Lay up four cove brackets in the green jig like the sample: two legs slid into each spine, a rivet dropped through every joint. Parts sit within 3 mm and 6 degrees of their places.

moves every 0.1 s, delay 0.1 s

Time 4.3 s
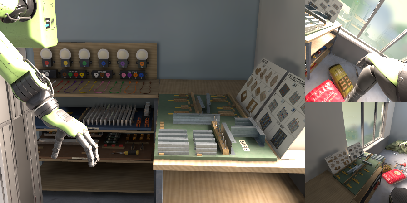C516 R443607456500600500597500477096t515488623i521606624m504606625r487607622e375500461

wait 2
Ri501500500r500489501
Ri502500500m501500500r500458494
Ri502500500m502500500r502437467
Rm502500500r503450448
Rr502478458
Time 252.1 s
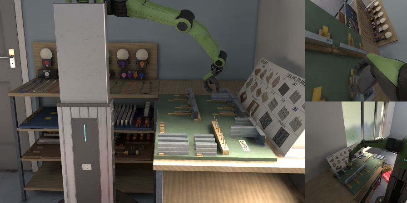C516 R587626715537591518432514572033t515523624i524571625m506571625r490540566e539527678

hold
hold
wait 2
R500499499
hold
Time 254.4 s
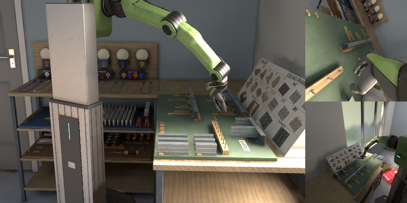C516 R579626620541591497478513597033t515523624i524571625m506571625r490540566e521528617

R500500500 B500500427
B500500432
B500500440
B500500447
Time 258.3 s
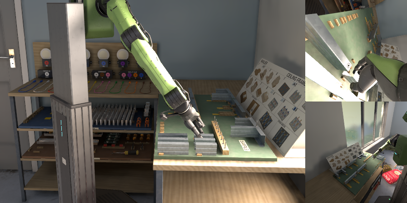C516 R547639569556579475518518597023t515528624i523566625m506566625r490540566e480541583

R500501498499500499500t500504500i500496500m500495500
R500501499500500499500t500504500i500496500m500495500
R499501499500500499500t500504500i500496500m500495500
R500501498499500499500t500504500i500496500m500495500
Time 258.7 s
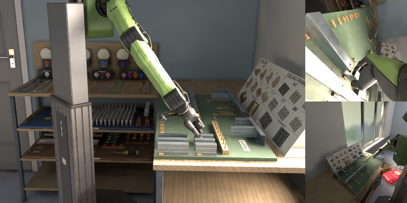C516 R547639568557578475518518597013t515533624i523562625m506560625r490540566e479542583

R500501498499500499500t500505500i500496500m500495500
R500501499500500499500t500505500i500496500m500494500
Rt500505500i500496500m500495500
R500500501t500500499i500496500
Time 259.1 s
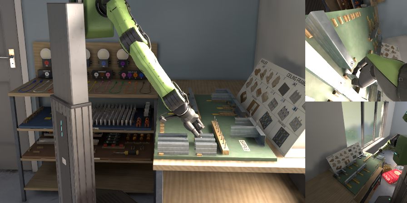C516 R547640567558577474518519596002t515538625i523556625m507553626r490540566e479543584

Rt500500499i500495500m500500499
Rt500507498i500499499m500497498
Rt501515496i499497498m499494497r500500498
Rt502522493i498494497m499490496r500500497
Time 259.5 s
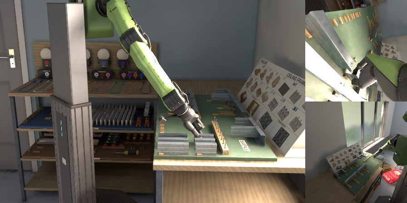C516 R547640568558577474518519597000t515538624i524553625m507552625r490540566e479543584

Rt502523491i498492497m499489495r500500497
Rm499488494r500500497
Rr500500497
Rr500500497
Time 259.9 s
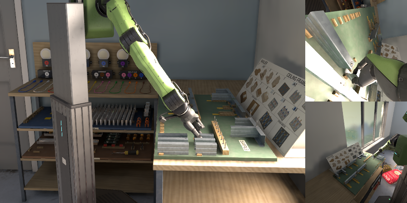C516 R547640568558577474518519597000t515540625i523552624m509551626r490540562e479543584

Rr500501497
R500500500
R500496500501499501500t503522491i499494497r500501497
R500492499503498501500
R501489498504498501500
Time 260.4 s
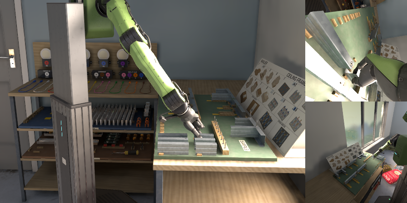C516 R547639568558578475518518597000t516540625i523552624m509552626r490541558e479542584

R501487498505498501500m496488493r500501499
R500487498505498501500
R500489498504498501500
R500494499
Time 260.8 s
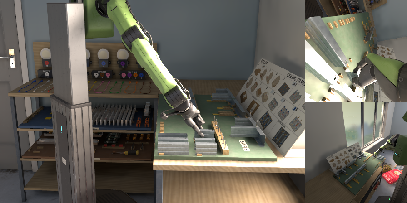C516 R548634567557580482514511598000t516541624i524553625m505551625r490542556e481540583

Rt502521491i498491497m501490495r500501500
hold
hold
hold
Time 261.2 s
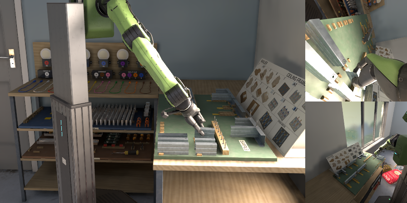C516 R548633567557581484513510599000t516541624i524553625m505551625r490543556e481540583

hold
hold
R500497500
R500491500e500491500
R500482501e500483500
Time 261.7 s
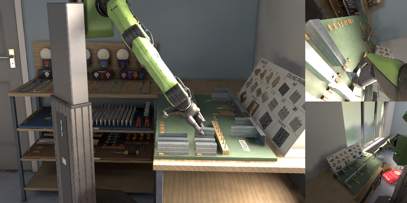C516 R548632567557581484513510599000t516541624i524553625m505551625r490543556e481540583

R499477501t500521491i497491496e501477500
R499475501e500476500
R499479501e499478500
R499486501e499485500
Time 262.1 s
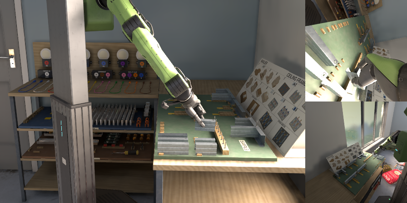C516 R548622567557581485513510599000t515541624i522553625m505551625r490543556e481531583

hold
hold
R501500499
hold
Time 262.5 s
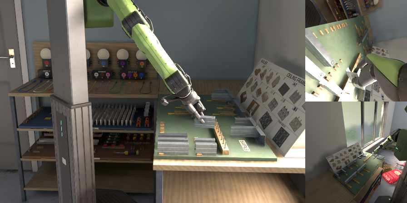C516 R547620567557581484513510599000t515541624i522553625m505551625r490543556e481527583

hold
R502500499499503501500
R506500498498506503500
R509501496497510505500
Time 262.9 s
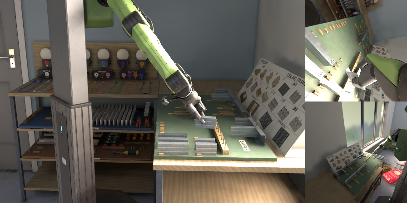C516 R548620566556581482516511598000t515541624i522553625m505551625r490543556e481527583

R511501496496513506500
R512501496496515506500
R511500496495515505500t499521491i499491496
R511499496495516504500
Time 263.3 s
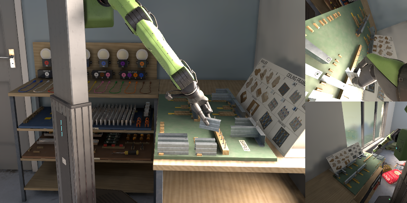C516 R552621564543584468534518592000t515541624i522553625m505551625r490543556e484523583

R511498497496516503500
R510497498496516502500
R509497499496517502500
R508496500496517501500
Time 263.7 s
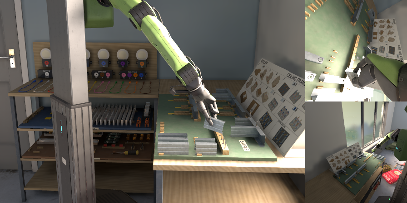C516 R556620562530583453554526580000t515541624i523553625m505551626r490543556e488518583

R508495501496516499500
R507494501496516498500
R506494502496515498500
R504495502497512497500
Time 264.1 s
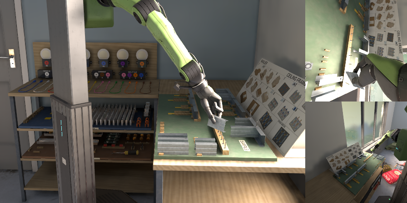C516 R559618561518580443572529563000t515541624i523553625m505551626r490543556e492514583

R504496502498508498500
R501497501499504499500
hold
hold
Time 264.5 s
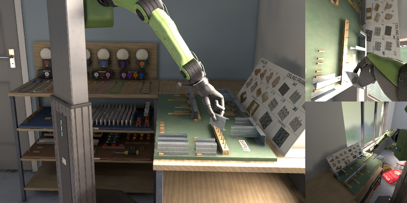C516 R560616562513578439579529554000t515541624i523553625m505551626r490543556e494511584

hold
B500500502
B500500509
B500500520
R501500502 B500500532
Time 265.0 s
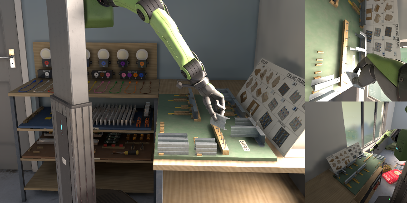C516 R561617563514578439578529555000t515541624i523553625m505551626r490543556e495511585

B500500542
R501499502 B500500550
B500500558
R500499501 B500500565
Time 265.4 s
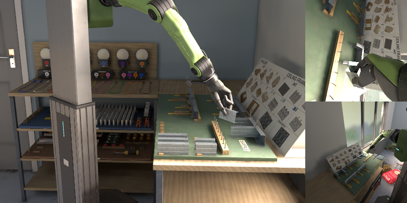C516 R576616585522578442570529566000t515541624i523553625m505551626r490543556e506511595

Rt498521491 B500500570
R500500502 B500500575
B500500578
B500500580
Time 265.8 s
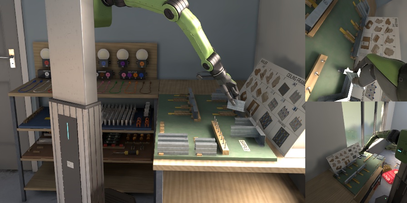C516 R593616622535578448554529579000t515541624i523553625m505551626r490543556e522511616

B500500580
B500500578
B500500575
B500500572
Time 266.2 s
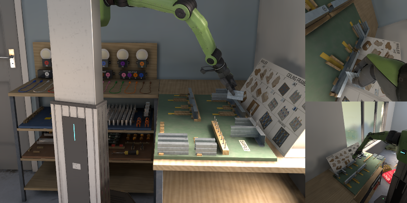C516 R602616666546578458534529590000t515541624i523553625m505551626r490543556e535511643

B500500567
B500500559
R500500499 B500500551
B500500542
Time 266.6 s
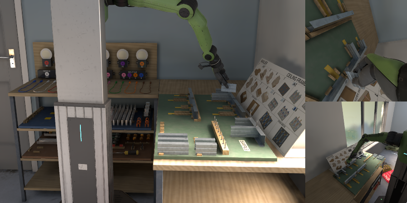C516 R602616703553578467516529594000t515541624i523553625m505551626r490543556e540511668

B500500533
R500500499 B500500522
B500500512
R501500498 B496500504
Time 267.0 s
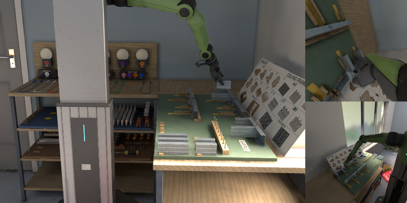C516 R599616718556578472508529595000t515541624i523553625m505551626r490543556e541511681

B484500501
B468500502
B455500504
B448500504
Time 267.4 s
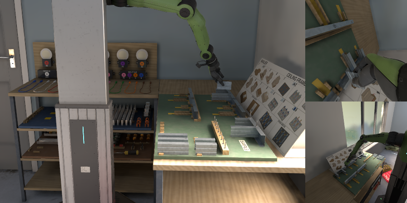C516 R599617714556578472507530595000t515541624i523553625m505551626r490543556e540511675

B449500504
B458500504
B473500504
hold
